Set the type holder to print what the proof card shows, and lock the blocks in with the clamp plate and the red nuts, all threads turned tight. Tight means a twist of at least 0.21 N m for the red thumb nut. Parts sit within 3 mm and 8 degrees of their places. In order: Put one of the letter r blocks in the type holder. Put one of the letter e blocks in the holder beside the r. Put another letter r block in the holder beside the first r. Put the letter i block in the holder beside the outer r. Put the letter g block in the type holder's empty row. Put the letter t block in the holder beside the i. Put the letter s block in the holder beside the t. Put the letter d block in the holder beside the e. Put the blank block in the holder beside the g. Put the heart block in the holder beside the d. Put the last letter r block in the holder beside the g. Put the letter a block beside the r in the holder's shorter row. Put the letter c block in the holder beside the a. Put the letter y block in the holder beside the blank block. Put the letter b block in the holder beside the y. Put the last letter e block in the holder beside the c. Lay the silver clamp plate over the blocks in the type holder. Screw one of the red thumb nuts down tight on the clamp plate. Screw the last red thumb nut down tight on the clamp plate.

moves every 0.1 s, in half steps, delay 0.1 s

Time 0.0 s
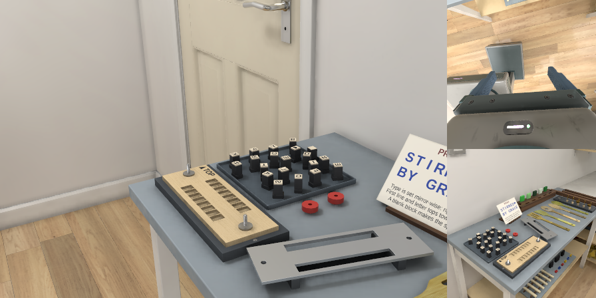C523 R442540365501600500533500406110e368443392

hold
B505500500
B519500500
B534500500
B542500500
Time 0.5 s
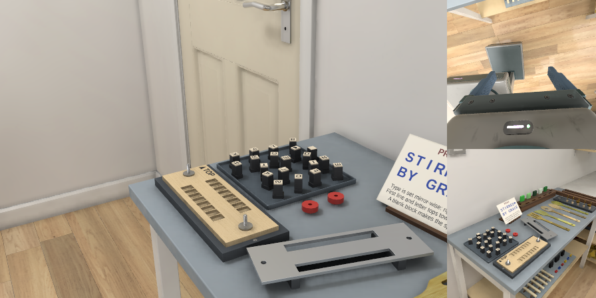C523 R448540367501600500533500406110e375443395

B539500500
B526500501
hold
hold
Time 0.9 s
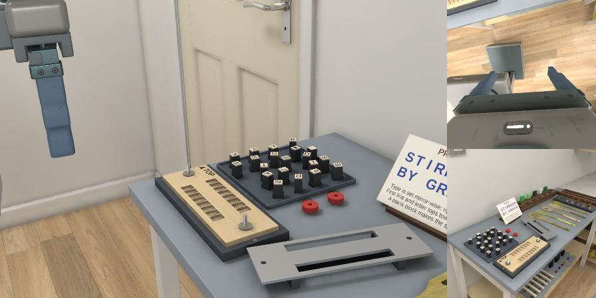C523 R460540371500600500534500406110e386443399

hold
hold
hold
hold
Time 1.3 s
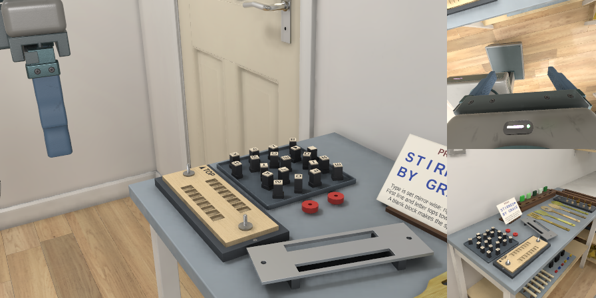C523 R459540371501600500534500406110e385443398

R517506526502510502500
R538512557504520502500
R555518581504526504500
R562520592504530504500
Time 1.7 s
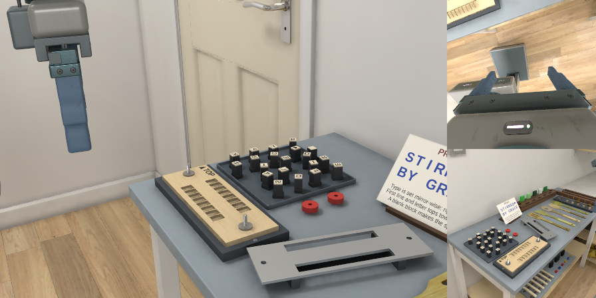C523 R468543384498600502519502402110e392443400

R567520598503534506500
R569522602505536507500
R569522602505534507500
R567522600503534506500
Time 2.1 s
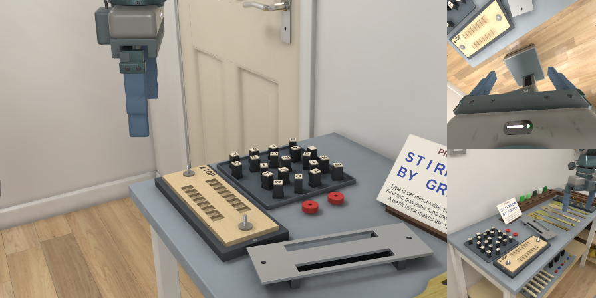C523 R481547403495600505496505400110e409445405

R567522600503534506500
R569522600503536506500
R569520600503536506500
R569520600503534506500
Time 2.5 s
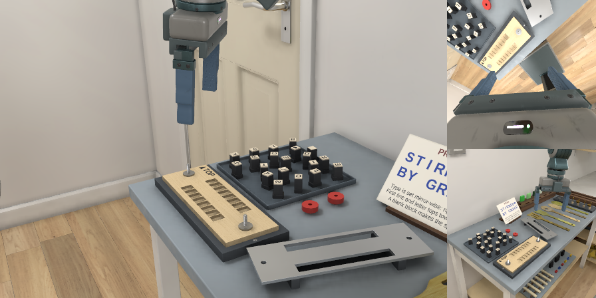C523 R496551424491599509470506405110e425451414

R569522600503534506500
R569522600503534508500
R569522600503534508500
R567522598501534508500
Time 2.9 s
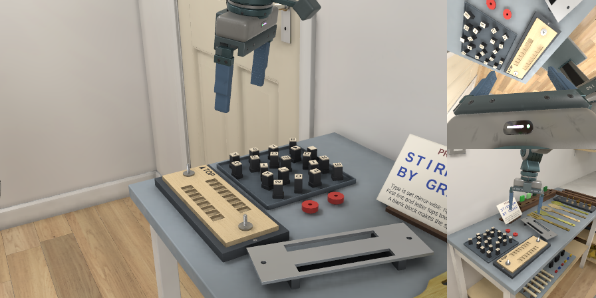C523 R513556449487598514444504417110e441461424

R566520596501532508500
R562518592501530508500
R552516572501526508500
R538512553501520506500
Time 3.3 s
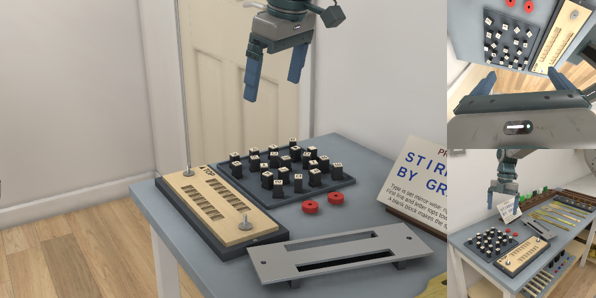C523 R525560467483597517428500431110e453475435

R521506527
hold
R500498500
hold
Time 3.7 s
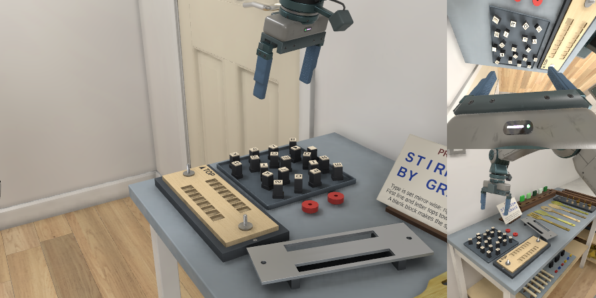C523 R527560469484597518426500433110e456479436

R504500500500498498500
R522500504501486494500
R543500509499470490460
R563508515497456488460
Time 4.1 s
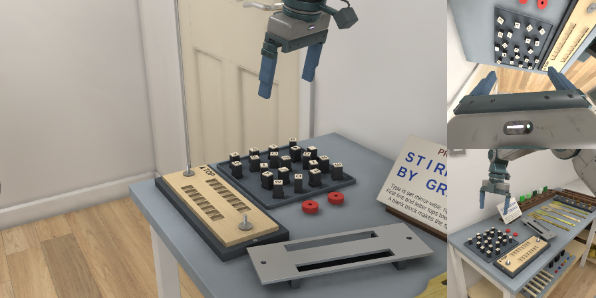C523 R531560470486598516434503425095e458482437

R568518520498448486460
R560542517498442484460
R545564509498440484468
R530578503498440486500
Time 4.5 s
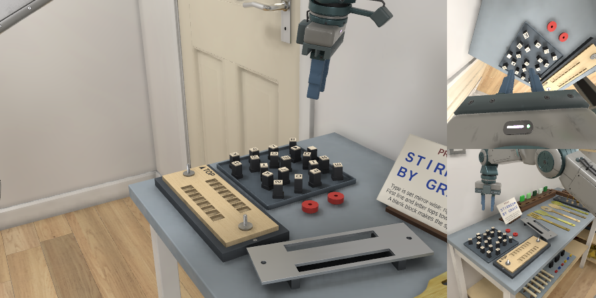C523 R544568473491599509471506405025e467497439

R520582502496440485500
R512580501493442487500
R506574501493446489500
R502560498495456491500
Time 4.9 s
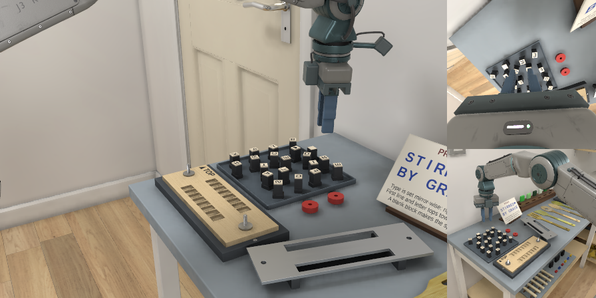C523 R547586473498600502514502401025e470505442

R500542498497468494500
R500522498498484498500
R500508500
hold
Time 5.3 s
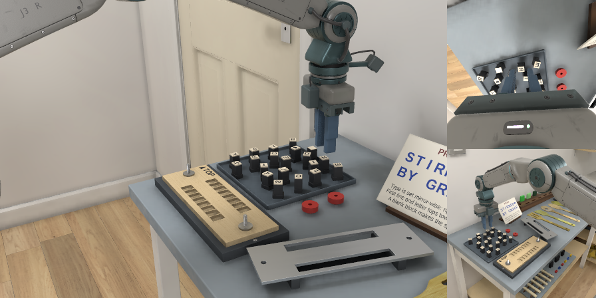C523 R548592473500600500529500404025e470507442

hold
hold
R500516498
R500530500
R500536500
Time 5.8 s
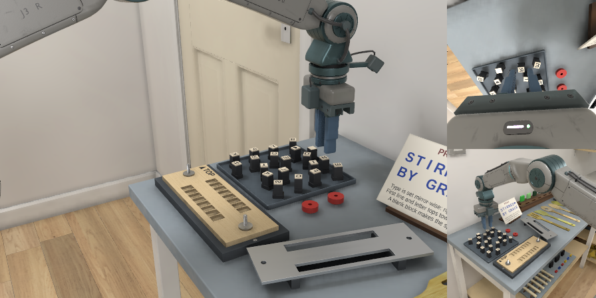C523 R548595473500600500528500404025e471508443

R500532500
R500520500
R500508500500500500476
R500502500
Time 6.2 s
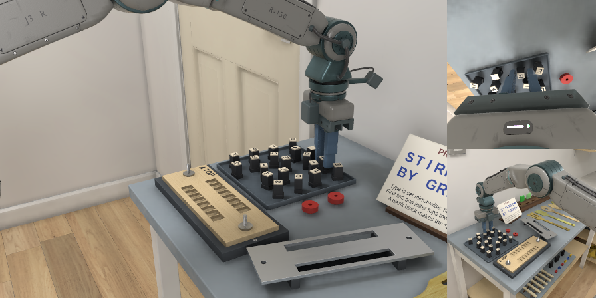C523 R548599473500600500528500404022e471511443

hold
hold
R500496500
R500472500
R498444498500496500500
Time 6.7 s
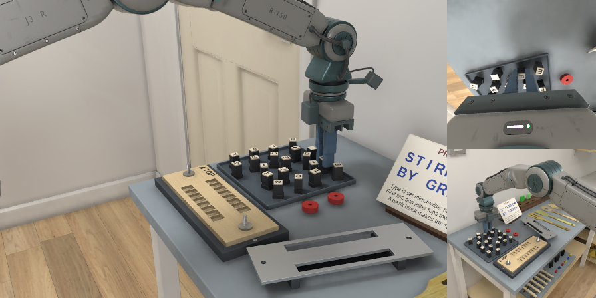C523 R548599473500600500528500404015e471510443

R483430490500474500500
R462438480500448500500
R443458469500432500500
R430478462500428500500
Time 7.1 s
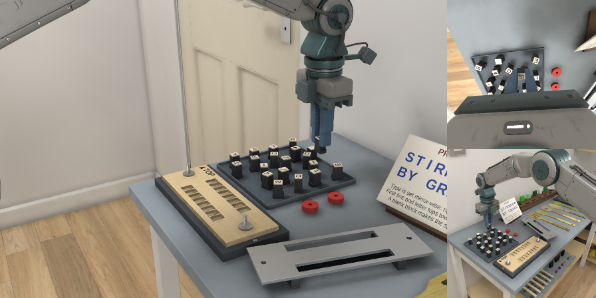C523 R540585469500600500558500418015e465493438

R424490461500426500500
R424496459500424500500
R422498459500424502500
R424500459500424502500
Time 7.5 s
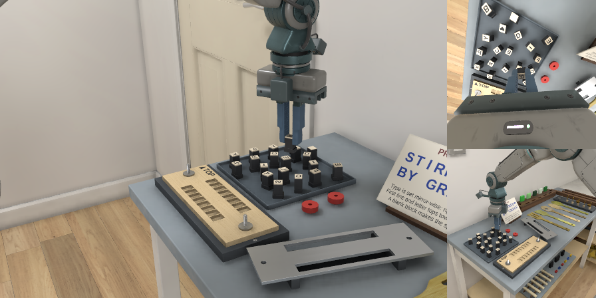C523 R526584462501600500589499455015e458478429

R424498459500424502500
R424500459500426500500e466454460
R428502460502430500500e468460464
R434506464502434502500e474470467
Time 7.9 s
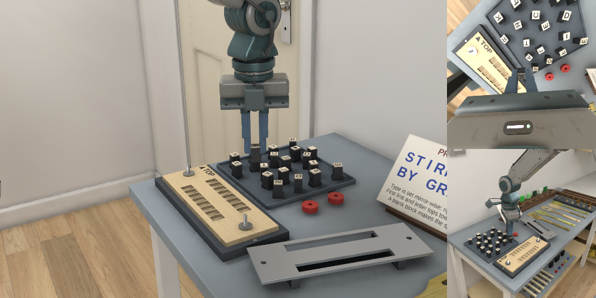C523 R508584452501600500599499516015e451468420

R449512474500446502500e487484472
R466516482500462500500e496494481
R483512490500480500500
hold
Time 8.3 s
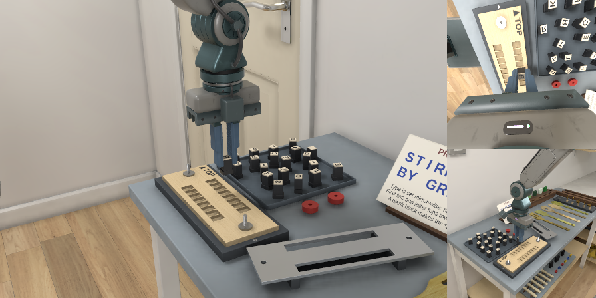C523 R500587448500600500590500544015e449465416

hold
R502500500500500500500
R502502500
R502516498
R502530498
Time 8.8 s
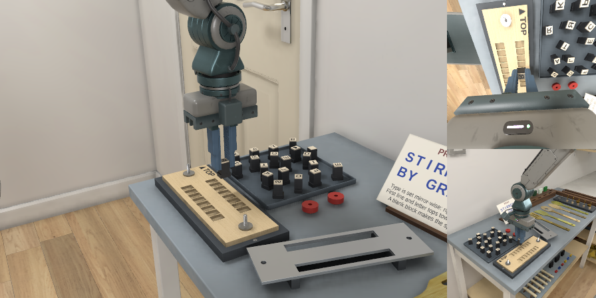C523 R500588448500600500589500545015e450466416

R500534500
R500528502
R498518502
R498512502
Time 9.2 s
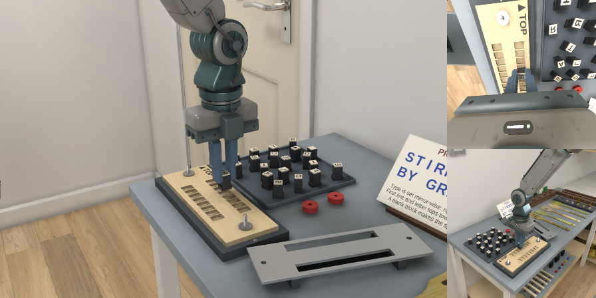C523 R500594448500600500589500545015e453469418

R498510502
R500510502
hold
hold
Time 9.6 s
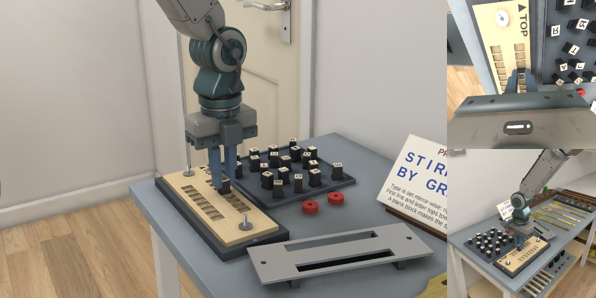C523 R500596448500600500589500545015e454470418

hold
R500500498500500500510
hold
hold
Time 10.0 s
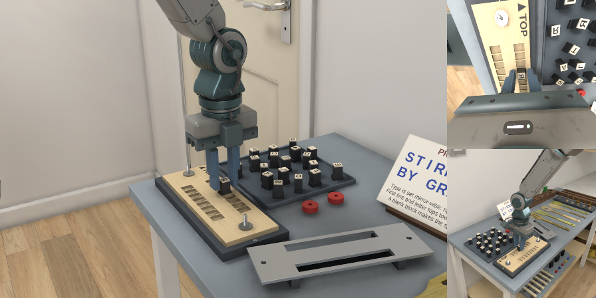C523 R500596448500600500589500545025e454470418

hold
R504486502
R507462507
R525454525500504500500
R553468550500506500500
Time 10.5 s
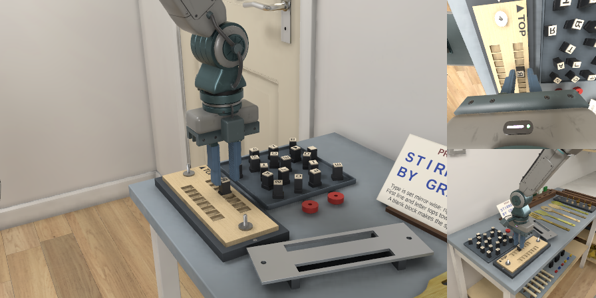C523 R502590450500600500590500544025e452468418

R573488571500508500500
R580496577500508500500
R578500575500508500500
R575506571500508500500
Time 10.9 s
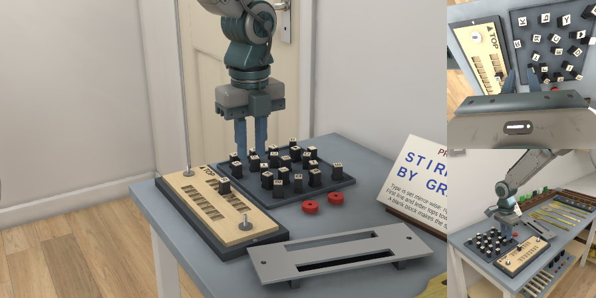C523 R517588464500600500592500539025e460479426

R564514560500508500500
R545518543
R527516525500504498500
R511508509500502498500
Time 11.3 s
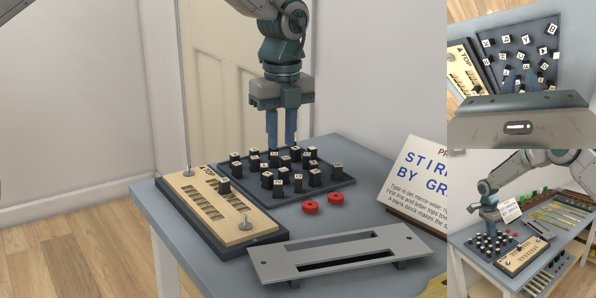C523 R529591476500600500594501534025e466490433

R502502502
hold
hold
R500516500
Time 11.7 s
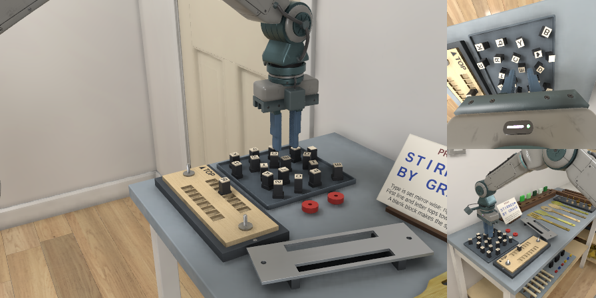C523 R529592476500600500594500534025e466491433

R502532500500498500500
R502538500
R500532500
R498520500
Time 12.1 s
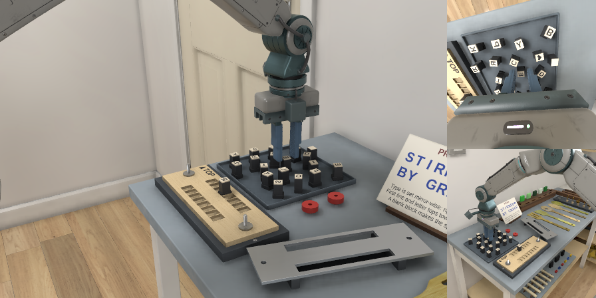C523 R530598476500600500594500535025e468495434

R498510500500500500476
hold
hold
hold
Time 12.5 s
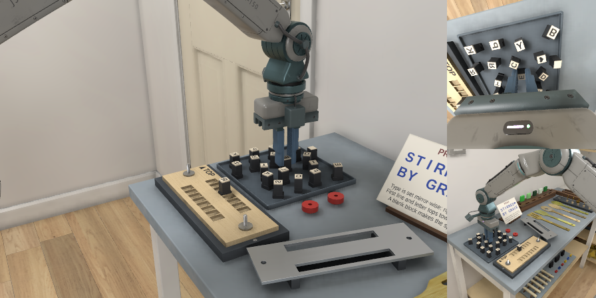C523 R529600476500600500594500535015e468495435

R500494500
R500468500
R496440498
R472428479500496500500
R444434457500494500500
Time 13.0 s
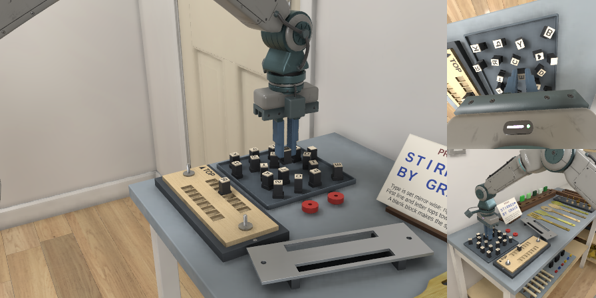C523 R527590474500600500593500536015e464487432

R422456439500492500500
R409482431500492500500
R405498431500492502500
R411504434500492502500
